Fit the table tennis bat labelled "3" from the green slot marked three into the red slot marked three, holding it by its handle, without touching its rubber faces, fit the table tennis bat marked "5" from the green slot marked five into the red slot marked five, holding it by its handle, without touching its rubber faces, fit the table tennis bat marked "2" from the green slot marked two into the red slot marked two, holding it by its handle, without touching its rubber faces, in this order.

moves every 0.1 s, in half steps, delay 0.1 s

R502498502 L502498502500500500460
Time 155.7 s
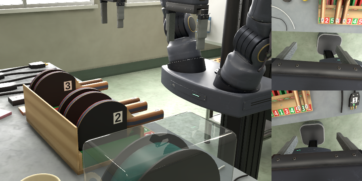C520 R480548555500600500448500585110e520480623 L533547469500600500448500586110e603480503

R500498514 L493502509500500500460
R497500535 L478508519500500500460
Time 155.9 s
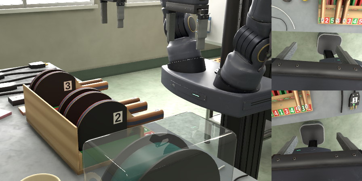C520 R481548556500600500448500585110e520480623 L533547469500600500448500585110e603480503

R491500564 L461516536500500500460
R484498589 L440524551500498500460
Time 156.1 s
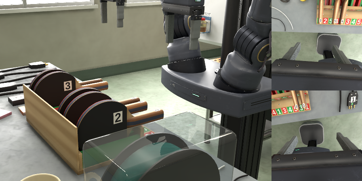C520 R480548560500600500448500585110e521479625 L530549471500600500448500586082e602480503

R486498589 L429530558500498500460
R490500570 L426532561500498502468
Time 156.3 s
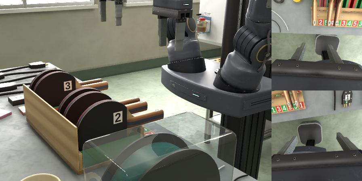C520 R478548570500600500448500586110e523479631 L522552477501600500447500585053e597481502

R496500541 L426532561500498502500
L426532561
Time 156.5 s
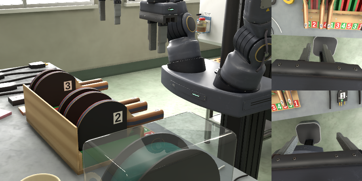C520 R477548577500600500448500585110e526479636 L514556484500600500447500585028e591482501

L424534561500498500500
L424532561
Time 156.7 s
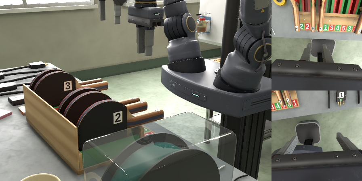C520 R477548577500600500448500585110e527479637 L506559490500600500446500584028e583483501

L426532561500498502500
L426532561500498502500
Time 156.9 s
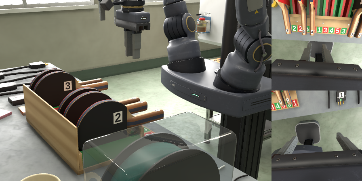C520 R477548577500600500448500585110e527479637 L497563497501600500446500584028e575485502

L426532561
L428532561498498502500
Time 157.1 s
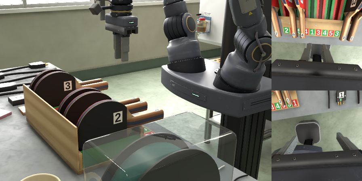C520 R477548577500600500448500585110e527479637 L489567503500600500445500584028e567488504

L429536558
R502498502 L429542558500498500500
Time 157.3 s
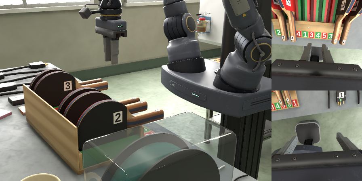C520 R477548577500600500448500585110e527479637 L481570510500600499444500583028e559491507

L435552554
L444562546500498502500
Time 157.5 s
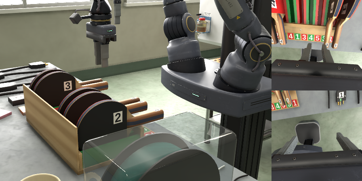C520 R477548577500600500448500585110e527479637 L473575516501600500444501583028e550496510

L462564532
L482556515
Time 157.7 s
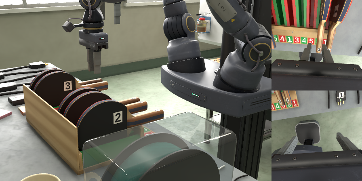C520 R477548578500600500448500585110e527479637 L467583521501600500443501582028e543501513

L496536503
L502514500
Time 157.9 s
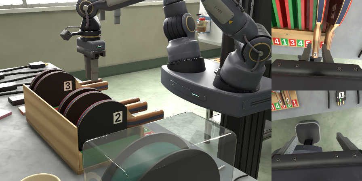C520 R477548578500600500448500585110e527479637 L465589522500600500443501582028e540504514

hold
hold
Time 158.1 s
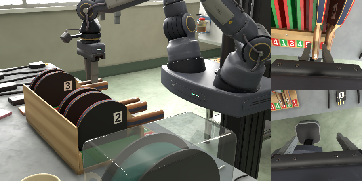C520 R477548578500600500448500585110e527479637 L465590522500600500443500582028e539505514

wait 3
R504498499 L504496499
hold
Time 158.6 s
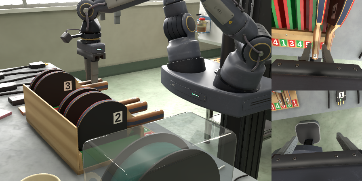C520 R477548578500600500448500586110e527479637 L465589522500600500443500582028e539505514

R504496499 L504498499
hold
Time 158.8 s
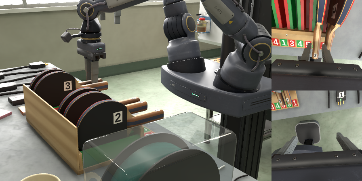C520 R477548578500600500448500585110e527479637 L466589522500600500443500582028e540504514

hold
L502510498
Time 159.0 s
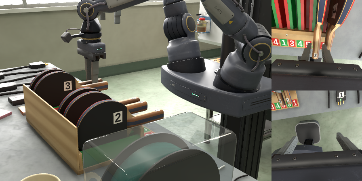C520 R477548577500600500448500585110e527479637 L466589522500600500443500582028e540504514

L502522498
L502534498
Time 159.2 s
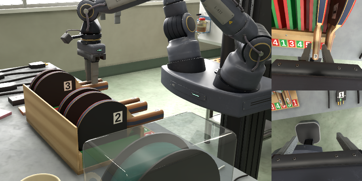C520 R477548577500600500448500585110e527479637 L466591522500600500443500582028e539505514

L502538500
L502530500
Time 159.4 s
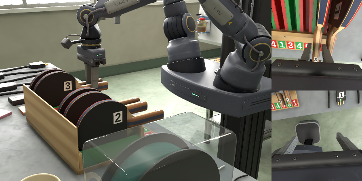C520 R477548577500600500448500585110e527479637 L466595521500600500443500582028e538506514

L502516500
hold
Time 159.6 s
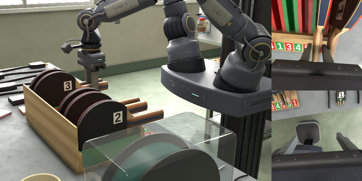C520 R477548577500600500448500585110e527479637 L465598521500600500443500582028e537507514

L504500499
L502498500500500500472
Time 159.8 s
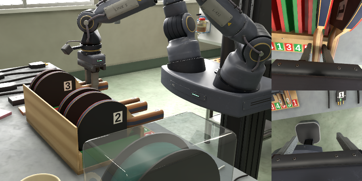C520 R477548577500600500448500585110e527479637 L466598521500600500443500582028e537508514

L502498500
hold
hold
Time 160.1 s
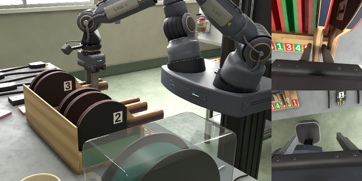C520 R477548578500600500448500585110e527479637 L466598521500600500443500582028e537508514

hold
hold
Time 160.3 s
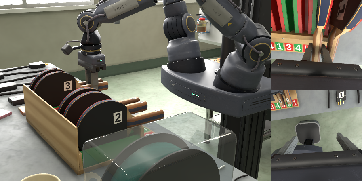C520 R477548578500600500448500585110e527479637 L466598521500600500443500582023e537508514

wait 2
L502476500
L502450500
